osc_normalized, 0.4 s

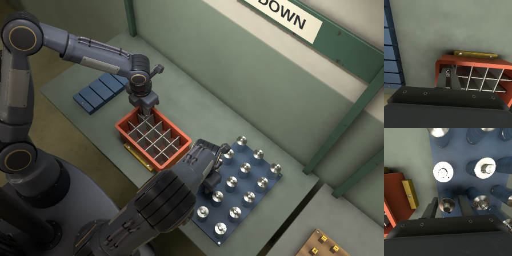R 409 -223 58, 0 0 -100, 0 -100 0, 50. L 459 94 92, -1 0 -100, -1 -100 0, 8. Base. Camera 79 -458 1138, 37 32 -87, 69 -72 3

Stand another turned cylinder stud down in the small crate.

[-0.002, 0.004, 0.001, 0.000, 0.000, 0.000, 0.92, -0.002, 0.004, 0.003, 0.002, -0.009, 0.000, 0.57, 0.000, 0.000, 0.000]
